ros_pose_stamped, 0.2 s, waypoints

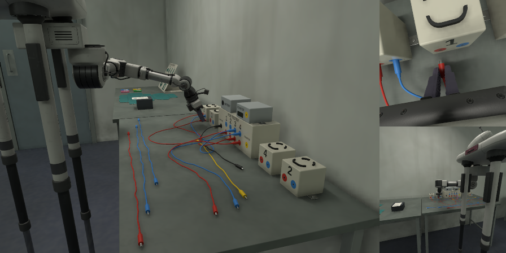R 775 253 861, 43 0 -90, -1 -100 0, 10. Base. Camera 349 -1072 1239, 25 93 -29, 97 -26 -1
pose: {position: {x: 0.7747, y: 0.2527, z: 0.8611}, orientation: {x: -0.976, y: 0.003, z: -0.219, w: 0.000}}
gripper: {position: 0.0103}
base: {forward: 0.0000, left: 0.0000, turn_left: 0.000}

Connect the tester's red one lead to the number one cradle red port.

pose: {position: {x: 0.7852, y: 0.2498, z: 0.8621}, orientation: {x: -0.975, y: 0.003, z: -0.223, w: -0.001}}
gripper: {position: 0.0003}
